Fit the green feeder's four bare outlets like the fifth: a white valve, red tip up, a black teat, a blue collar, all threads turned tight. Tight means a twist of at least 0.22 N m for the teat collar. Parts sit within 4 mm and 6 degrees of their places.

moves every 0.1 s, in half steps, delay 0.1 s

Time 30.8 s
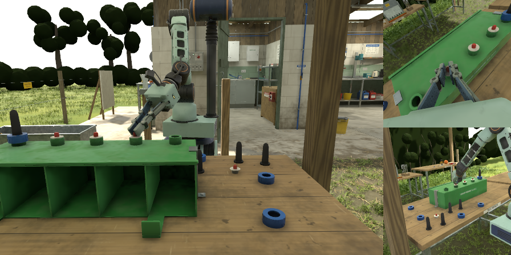C512 R456541431455556431416500555012e486444546

hold
R500510502504500497518
R500498500
R500494500
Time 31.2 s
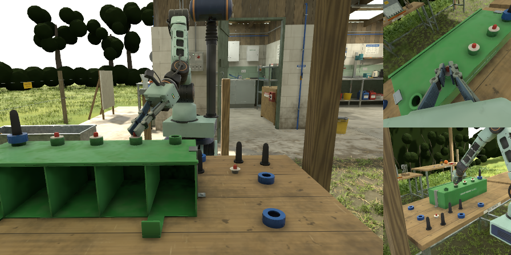C512 R456542431455558432416500555016e486444546

hold
hold
hold
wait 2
R522490513500500500504
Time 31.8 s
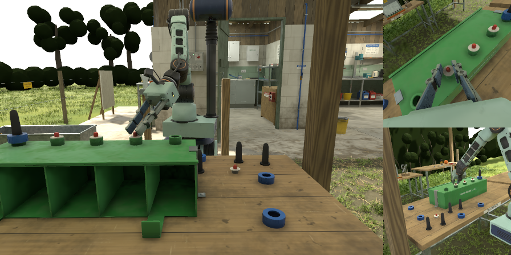C512 R456541431456559432416500555030e486444547

R550478527
R584476536502504500500
R607484539504510497500
R623492537506512497500
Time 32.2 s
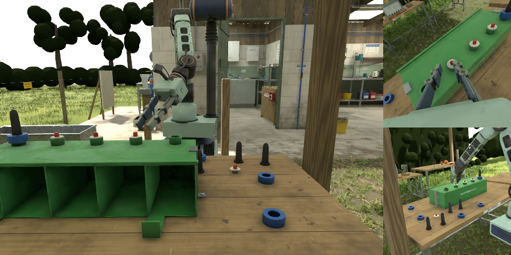C512 R466537436455559433417500555034e489442552

R630498536506512497500
R632516536506514497500
R631534538506514497500
R623548539505512495500
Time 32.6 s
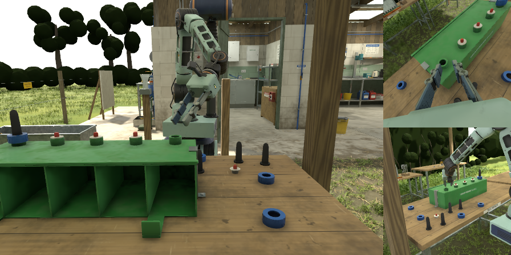C512 R494537444451562439422500563034e496443551

R619556539505512495500
R615564540505512495500
R613570538505512495500
R600568536503512495500
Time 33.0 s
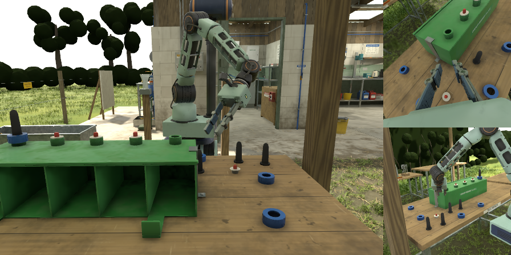C512 R520549452447566446429500570034e507449539

R589566532503510495500
R572554524503506495500
R551538517502504498500
R526518510
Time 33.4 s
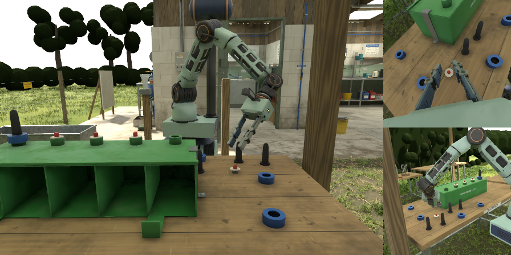C512 R540562459445568452434500575034e520460530

R508506503
hold
hold
R488522490
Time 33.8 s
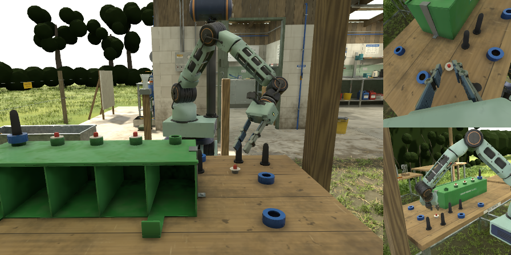C512 R543565460445568452435500576034e523462529

R477544481500500498491
R473554478
R479544481500500500500
R484534486
